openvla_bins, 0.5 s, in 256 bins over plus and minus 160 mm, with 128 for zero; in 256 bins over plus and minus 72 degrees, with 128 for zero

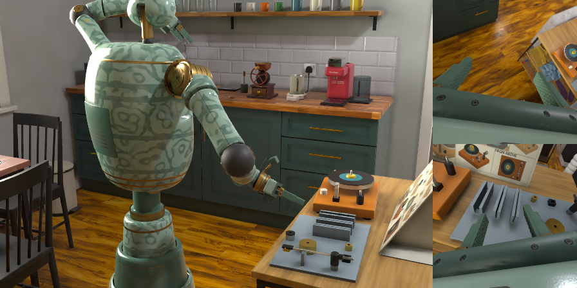R 269 186 1579, 89 44 -13, -11 -7 -99, 63. L -134 -452 2100, 63 62 47, 41 25 -88, 110. Base. Camera 724, -1 -96 -28

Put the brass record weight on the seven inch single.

118 174 50 158 143 140 145 128 128 128 128 128 128 255 128 128 128
